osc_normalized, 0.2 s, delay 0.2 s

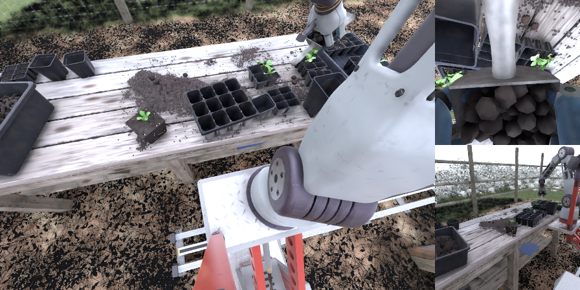R 660 -307 1165, 19 -58 -79, 95 32 -1, 8, tips 19 -16 144, 18 9 141, -18 11 141, -18 -10 140. Base. Camera 207 177 1470, 42 -10 -90, -22 -97 0

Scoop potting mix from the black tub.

[-0.005, -0.002, -0.016, 0.041, -0.003, -0.070, 1.00, 0.000, 0.000, 0.000, 0.000, 0.000, 0.000, 0.000, 0.000, 0.000, 0.000, 0.000, 0.000, 0.000, 0.000, 0.000]
